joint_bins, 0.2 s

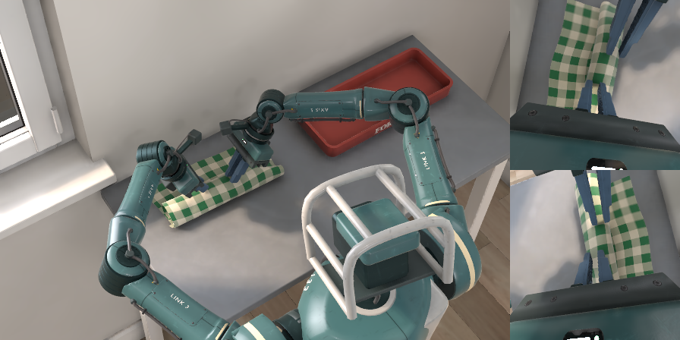R joints 108 26 -112 80 -49 58 -47, 531 -28 74, 0 50 -87, 100 -3 -1, 12. L joints 105 25 -110 72 -48 63 -56, 555 47 65, -1 -50 -86, -100 3 0, 12. Torso joints 261. Base. Camera -471 592 1686, 49 -33 -80, -56 -83 1

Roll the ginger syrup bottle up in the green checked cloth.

122 125 128 120 127 127 123 27 123 118 132 103 131 138 117 27 128 128 128 128
